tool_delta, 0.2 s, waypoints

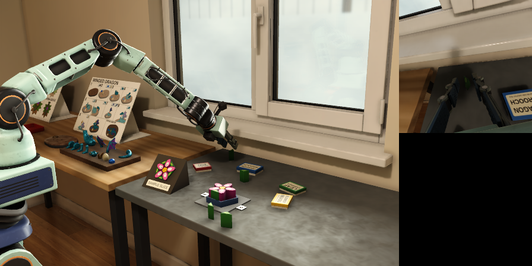R 96 467 1528, 42 65 64, 83 0 -55, 35. Base. Camera 1343, -1 27 96, 100 4 0

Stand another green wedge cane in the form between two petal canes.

R500501524500501500500 B500500500
